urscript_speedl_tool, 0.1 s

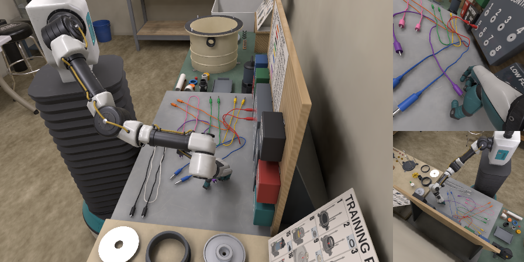R 23 791 661, -10 99 9, 65 0 76, 34, tips 15 14 111, 15 82 113, 7 44 73, -10 41 63, -21 39 57. Base. Camera 1583, -3 64 77, 100 5 0

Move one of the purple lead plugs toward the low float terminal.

speedl(in_tool([0.000, -0.002, -0.004, 0.00, 0.00, 0.00]), a=5)
rq_move(150)
set_thumb([-0.004, -0.014, 0.002])
set_index([0.000, 0.000, 0.000])
set_middle([0.000, 0.000, 0.000])
set_ring([0.000, -0.001, 0.012])
set_little([-0.004, -0.001, 0.013])
set_base([0.000, 0.000, 0.00])
